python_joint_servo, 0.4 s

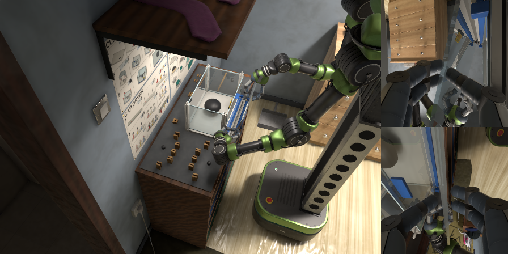R joints -27 -15 125 -4 -53 -147, 434 -4 1023, 18 40 -90, -98 -3 -21, 18, tips 0 -18 145, 12 17 147, -12 17 147. L joints 24 13 58 77 -91 142, 463 177 924, -35 -87 -36, 91 -41 11, 1, tips 0 9 144, 12 -9 146, -12 -8 146. Torso joints 759. Base. Camera 327 1165 2105, 24 -60 -76, -93 -36 0
right.servo_j([-0.475, -0.266, 2.181, -0.077, -0.931, -2.570])
right.gripper.move(0.018)
right.move_thumb(0.000, -0.018, 0.145)
right.move_index(0.012, 0.017, 0.147)
right.move_middle(-0.012, 0.017, 0.147)
left.servo_j([0.425, 0.226, 1.015, 1.346, -1.591, 2.471])
left.gripper.move(0.001)
left.move_thumb(0.000, 0.009, 0.144)
left.move_index(0.012, -0.009, 0.146)
left.move_middle(-0.012, -0.008, 0.146)
torso.move(0.759)
base.move(0.000, 0.000, 0.000)

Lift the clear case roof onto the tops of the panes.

right.servo_j([-0.354, -0.247, 2.295, -0.028, -1.148, -2.357])
right.move_index(0.012, 0.018, 0.147)
left.servo_j([0.425, 0.229, 1.012, 1.344, -1.593, 2.471])
left.gripper.move(0.000)
left.move_thumb(0.000, -0.012, 0.132)
left.move_index(0.012, 0.010, 0.137)
left.move_middle(-0.012, 0.012, 0.136)
